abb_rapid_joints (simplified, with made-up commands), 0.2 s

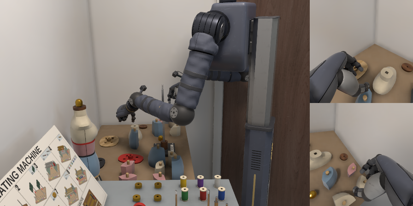R joints -13 31 -28 128 -13 -76 80, 385 -196 179, 15 22 -96, 83 -56 0, 24, tips 15 20 124, 15 74 125, 6 43 75, -10 40 67, -21 39 60. L joints 10 15 -30 90 21 -41 38, 537 46 143, 8 -51 -86, -100 -1 -9, 19, tips 15 -23 125, 15 -71 126, 6 -43 74, -10 -40 66, -22 -39 59. Torso joints 835. Base. Camera -230 1330 680, 41 -86 -29, -91 -42 -3
T_ROB_R: MoveAbsJ [-13.4,30.8,-28.1,127.7,-12.6,-76.2,80.4], v10, fine, tool0;
T_ROB_R: g_MoveTo 24.1;
T_ROB_R: Set_thumb [15.1,19.5,124.0];
T_ROB_R: Set_index [15.5,73.7,124.8];
T_ROB_R: Set_middle [6.2,43.5,74.6];
T_ROB_R: Set_ring [-9.9,40.0,66.6];
T_ROB_R: Set_little [-21.5,39.3,60.0];
T_ROB_L: MoveAbsJ [10.3,15.4,-30.2,90.3,21.0,-40.7,37.9], v10, fine, tool0;
T_ROB_L: g_MoveTo 19.3;
T_ROB_L: Set_thumb [15.2,-22.7,124.6];
T_ROB_L: Set_index [15.4,-70.7,125.6];
T_ROB_L: Set_middle [6.4,-43.3,73.7];
T_ROB_L: Set_ring [-9.8,-40.1,66.0];
T_ROB_L: Set_little [-21.6,-39.5,59.3];
Set_torso [835.3];
Set_base [0.0,0.0,0.0];

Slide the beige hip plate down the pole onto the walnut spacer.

T_ROB_R: MoveAbsJ [-14.6,30.9,-27.8,127.3,-13.6,-75.4,81.5], v50, fine, tool0;
T_ROB_R: Set_thumb [15.3,19.3,124.0];
T_ROB_R: Set_index [15.4,73.8,124.8];
T_ROB_R: Set_middle [6.1,43.5,74.7];
T_ROB_R: Set_little [-21.3,39.3,60.1];
T_ROB_L: MoveAbsJ [12.1,10.4,-28.6,83.7,6.6,-39.1,48.8], v200, fine, tool0;
T_ROB_L: g_MoveTo 19.2;
T_ROB_L: Set_thumb [15.4,-22.7,124.8];
T_ROB_L: Set_index [15.5,-70.3,125.8];
T_ROB_L: Set_middle [6.3,-43.3,73.9];
T_ROB_L: Set_ring [-9.9,-40.4,65.6];
T_ROB_L: Set_little [-21.4,-39.5,59.3];
